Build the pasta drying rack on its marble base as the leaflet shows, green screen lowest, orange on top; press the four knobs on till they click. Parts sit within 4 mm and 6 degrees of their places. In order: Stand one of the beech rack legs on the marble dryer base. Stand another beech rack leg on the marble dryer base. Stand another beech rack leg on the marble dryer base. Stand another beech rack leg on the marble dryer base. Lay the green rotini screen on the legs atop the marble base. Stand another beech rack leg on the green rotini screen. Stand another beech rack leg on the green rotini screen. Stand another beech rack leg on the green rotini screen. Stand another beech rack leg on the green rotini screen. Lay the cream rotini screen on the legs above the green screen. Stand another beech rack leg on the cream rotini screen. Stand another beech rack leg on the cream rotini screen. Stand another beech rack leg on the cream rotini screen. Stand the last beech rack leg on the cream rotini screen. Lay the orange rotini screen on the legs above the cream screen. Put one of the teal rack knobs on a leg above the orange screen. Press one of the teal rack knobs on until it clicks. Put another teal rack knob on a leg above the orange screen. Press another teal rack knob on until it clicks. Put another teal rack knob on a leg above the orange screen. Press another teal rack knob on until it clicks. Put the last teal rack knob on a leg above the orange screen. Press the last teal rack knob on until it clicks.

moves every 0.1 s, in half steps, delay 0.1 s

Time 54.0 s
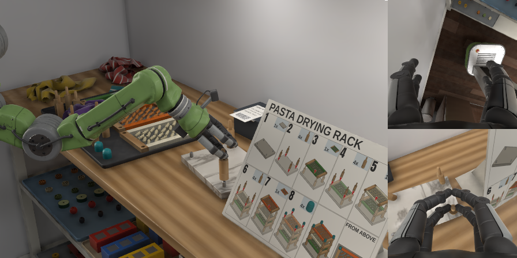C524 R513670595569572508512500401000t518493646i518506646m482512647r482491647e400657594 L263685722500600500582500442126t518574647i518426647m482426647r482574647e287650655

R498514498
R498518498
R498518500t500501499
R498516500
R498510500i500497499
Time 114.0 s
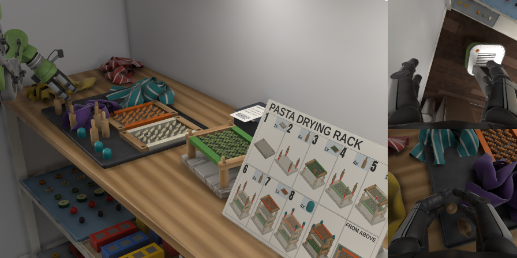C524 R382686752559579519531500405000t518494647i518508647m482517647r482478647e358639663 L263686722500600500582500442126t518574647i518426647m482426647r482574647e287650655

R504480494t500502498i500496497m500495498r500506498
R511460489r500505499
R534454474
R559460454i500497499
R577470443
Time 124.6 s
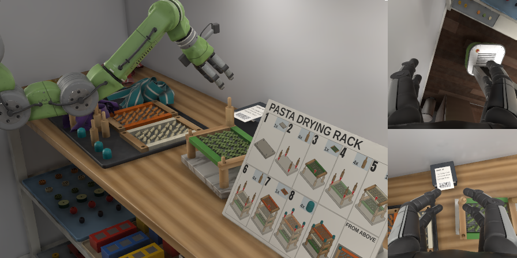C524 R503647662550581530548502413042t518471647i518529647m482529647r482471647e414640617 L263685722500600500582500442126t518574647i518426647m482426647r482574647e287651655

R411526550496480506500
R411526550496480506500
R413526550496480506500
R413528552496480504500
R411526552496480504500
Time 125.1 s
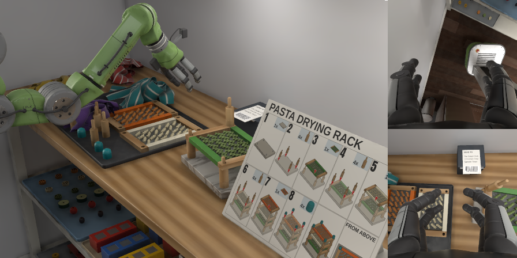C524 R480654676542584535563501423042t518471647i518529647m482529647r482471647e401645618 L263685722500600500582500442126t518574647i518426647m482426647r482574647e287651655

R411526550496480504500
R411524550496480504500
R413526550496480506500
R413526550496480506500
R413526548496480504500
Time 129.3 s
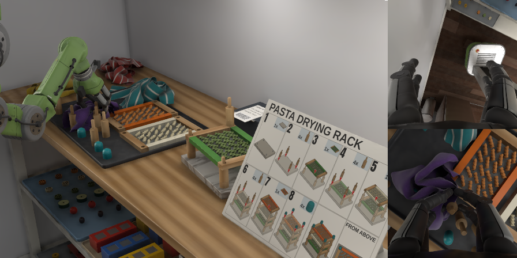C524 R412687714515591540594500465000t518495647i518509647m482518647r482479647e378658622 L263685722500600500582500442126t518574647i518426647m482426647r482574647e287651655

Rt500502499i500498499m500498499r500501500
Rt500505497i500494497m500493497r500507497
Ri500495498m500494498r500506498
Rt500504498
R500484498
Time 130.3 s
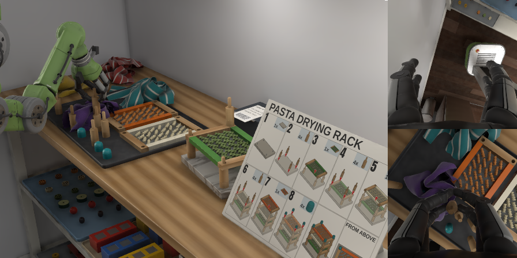C524 R415668712516590540593500464000t518496646i518508646m482517646r482480647e380651625 L263686722500600500582500442126t518574647i518426647m482426647r482574647e287651655

R555446454500508500500
R572470441498512500500
R582486435498514500500t500503499
R582492435500512500500
R582492435500512500500
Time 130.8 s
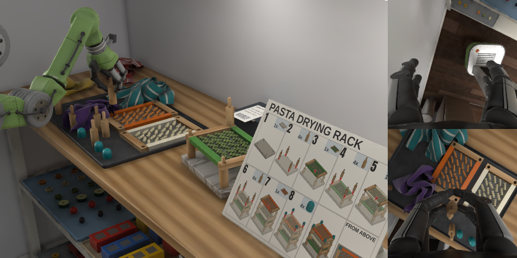C524 R433662698519590538589500455000t518496647i518509646m482517646r482480647e385648621 L263685722500600500582500442126t518574647i518426647m482426647r482574647e287650655

R582492435498514500500
R582492435498514500500t500503498i500496498
R582490433500514498500
R580492431500514498500
R576490429500514498500
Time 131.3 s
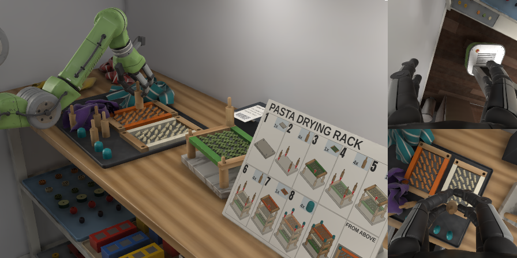C524 R456660680523591536583501444000t518496646i518509646m482517646r482480647e392646616 L263685722500600500582500442126t518574647i518426647m482426647r482574647e287651655

R573490427498514500500t500502499i500497499
R571492425498514500500
R569490423500514498500
R567490420500514498500
R563492416500514498500
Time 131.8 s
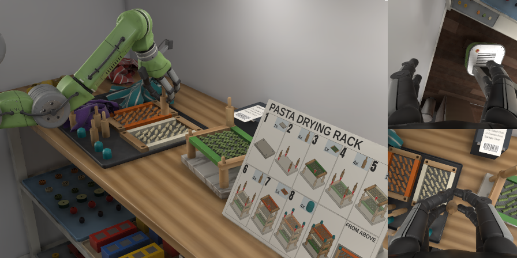C524 R478658657528591532574501433000t518496646i518509646m482517646r482480647e401643612 L263685722500600500582500442126t518574647i518426647m482426647r482574647e287651655

R561490414500514498500
R556490412498514500500
R554490410498516500500
R552490408500516498500
R548490409500514498500
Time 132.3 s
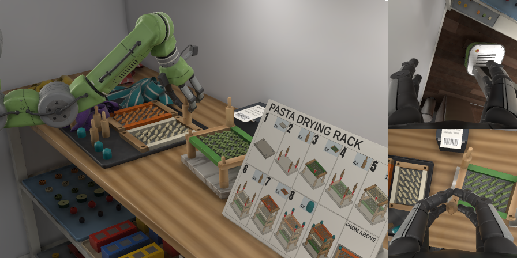C524 R493656635531591528566501425000t518496646i518509646m482517646r482480647e409640605 L263685722500600500582500442126t518574647i518426647m482426647r482574647e287651655

R546490407498514498500
R546488407498514498500
R544490407500514500500
R544490407500514500500
R542496409500514498500
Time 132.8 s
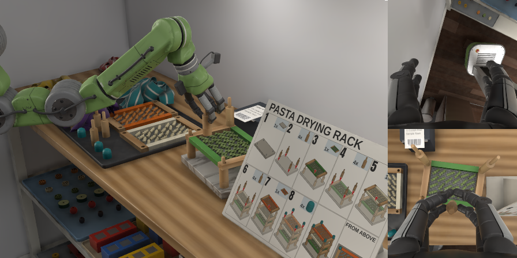C524 R506654610534591524556501417000t518496646i518509646m482517646r482480647e418635596 L263685722500600500582500442126t518574647i518426647m482426647r482574647e287651655

R541502413498514498500
R528514436498510498500
R514524465500506498500
R503522486
R500510496
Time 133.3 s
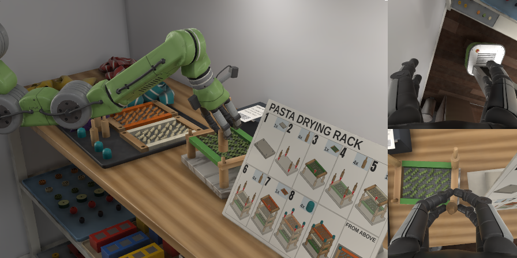C524 R513658595536591521549501413000t518496646i518509646m482517646r482480647e422635590 L263685722500600500582500442126t518574647i518426647m482426647r482574647e287651655

hold
hold
hold
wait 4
R494496500
R494496502
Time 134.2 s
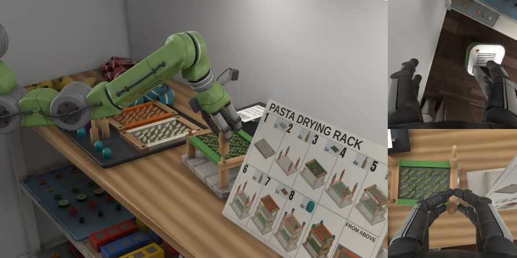C524 R513658595537591521549500413000t518496646i518509646m482517646r482480647e421635590 L263685722500600500582500442126t518574647i518426647m482426647r482574647e287651655

hold
R496498500
hold
hold
R496502496
R496506496
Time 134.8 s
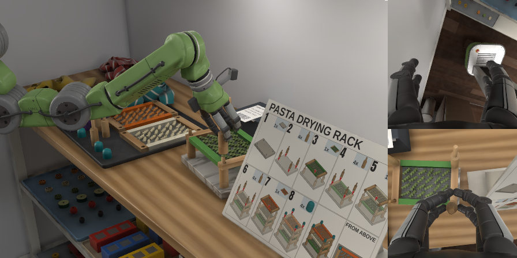C524 R513659595537591521549500413000t518496646i518509646m482517646r482480647e421636590 L263685722500600500582500442126t518574647i518426647m482426647r482574647e287651655

R496508496
R498508498
R498512498
R496516500
R496520500
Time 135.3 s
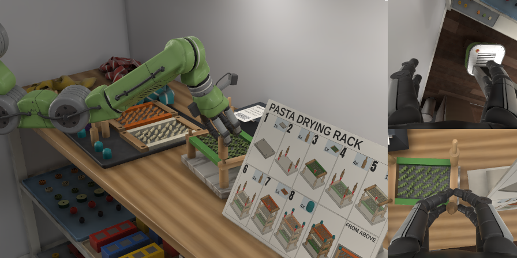C524 R513663595537591521549500413000t518496646i518509646m482517646r482480647e420638590 L263685722500600500582500442126t518574647i518426647m482426647r482574647e287651655

R498518500
R498510498
hold
hold
hold
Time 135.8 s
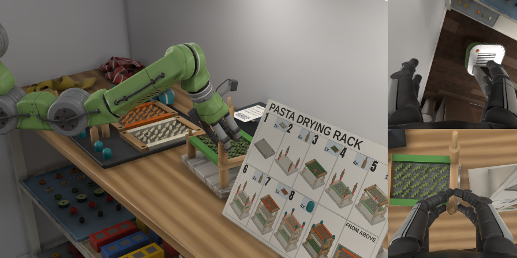C524 R513665595537591521549500413000t518496646i518509646m482517646r482481647e420639590 L263685722500600500582500442126t518574647i518426647m482426647r482574647e287651655

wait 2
R498498500500502500500t500500499i500499499m500497499r500503499
Rt500489501i500508501m500503500r500498500
R498498500500502500500t500478501i500518501m500510500r500493500
R498496500500504500500t500477500i500520501m500511500r500491500
R498476500m500509500
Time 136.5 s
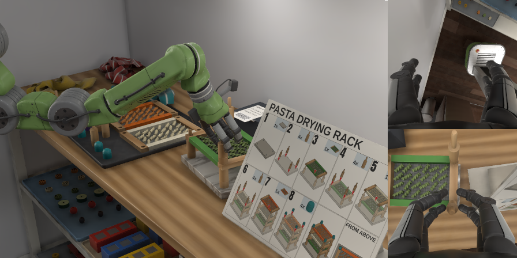C524 R513665595537591520547501412036t518473647i518526647m482526646r482474647e420639590 L263685722500600500582500442126t518574647i518426647m482426647r482574647e287651655

R496450500
R496424500t500499500
R494412506500498498500
R482426533502498496500i500499499
R470454564504500496500
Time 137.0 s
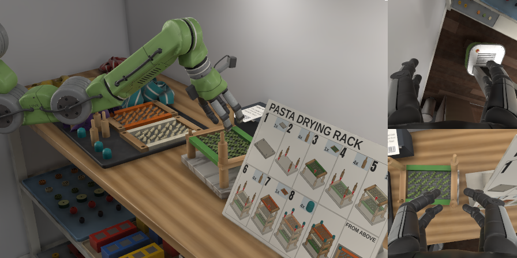C524 R511647598539590521547500412043t518471646i518529647m482529646r482471647e422631592 L263685722500600500582500442126t518574647i518426647m482426647r482574647e287651655

R463484585504500494500
R460506595504500494500
R458518597504500494500
R458518595505500492500
R458518593505500492500
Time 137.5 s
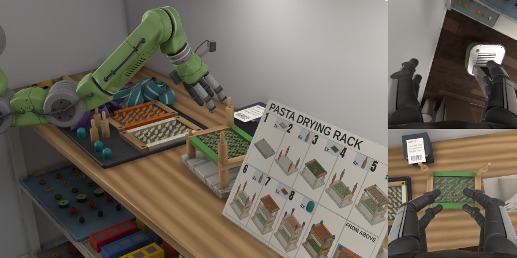C524 R500649626546586524547500412042t518471646i518528646m482529646r482471647e412640602 L263685722500600500582500442126t518574647i518426647m482426647r482574647e287651655

R458518593506500494500
R456518593506500494500e458526529
R454518593505500492500
R450518589503500492500
R443520586504500494500
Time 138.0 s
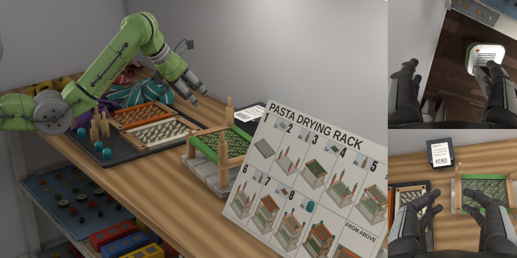C524 R489653650551582526546500411042t518471646i518528646m482529646r482471647e400648609 L263685722500600500582500442126t518574647i518426647m482426647r482574647e287651655

R437518582506500494500
R433518578505500492500
R427518573505500492500
R422518567505500492500
R418518561504500494500
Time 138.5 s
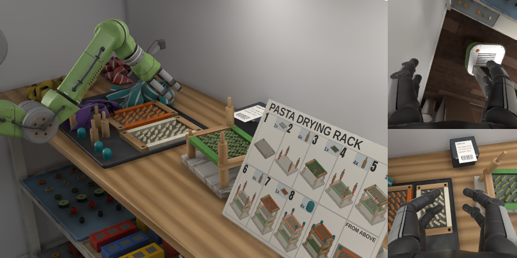C524 R470659671557577529545500411042t518471646i518528646m482529646r482471647e387655612 L263685722500600500582500442126t518574647i518426647m482426647r482574647e287651655

R416518558504500494500
R411518552504500494500
R407516546504500494500
R404516540504500494500
R404516538504500494500
